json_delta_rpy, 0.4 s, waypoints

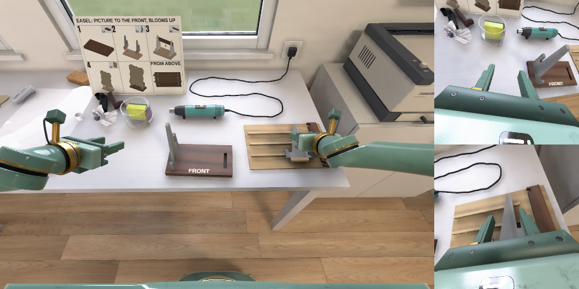R 562 -291 63, 76 4 -65, 4 -100 -1, 53. L 465 295 150, 74 -20 -65, -26 -96 0, 51. Base. Head 0 54. Camera 147 0 583, 59 0 -81, 0 -100 0

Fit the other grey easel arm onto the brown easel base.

{"right": {"position": {"x": 29.5, "y": 0.4, "z": -38.7}, "rotation": {"roll": -0.1, "pitch": 0.0, "yaw": 0.0}}, "left": {"position": {"x": -0.2, "y": 0.3, "z": -0.1}}, "base": {"forward": 0.0, "left": -0.3, "turn_left": 0.0}, "head": {"pan": -0.1, "tilt": -0.1}}
